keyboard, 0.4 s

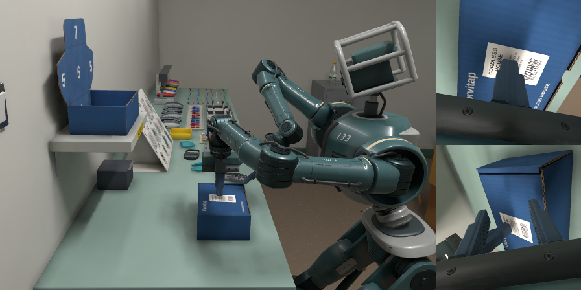R 85 496 1268, -73 68 -3, 68 73 2, 51. L 18 527 1194, 0 100 0, 100 0 4, 0. Base. Camera 627, 1 30 95, 100 -2 0

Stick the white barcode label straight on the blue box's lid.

R> a7 r20 w81 l11 z10 L> d13 r4 w1
